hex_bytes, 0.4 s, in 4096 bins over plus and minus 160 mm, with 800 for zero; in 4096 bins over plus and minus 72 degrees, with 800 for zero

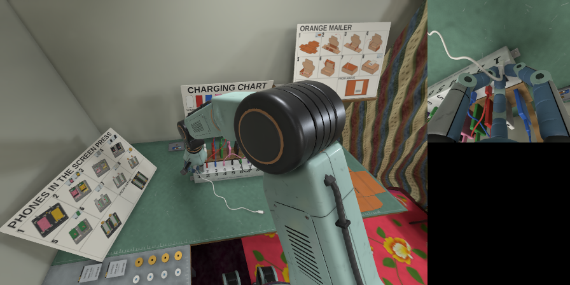R -74 574 397, 0 100 3, -62 -2 78, 3, tips 0 -6 148, 14 9 147, -5 5 147. Base. Camera 695, 0 71 71, 100 0 0

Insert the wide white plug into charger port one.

6D29457A38918246DEFFF8008377D97C27D37D683A7D97C3800800800
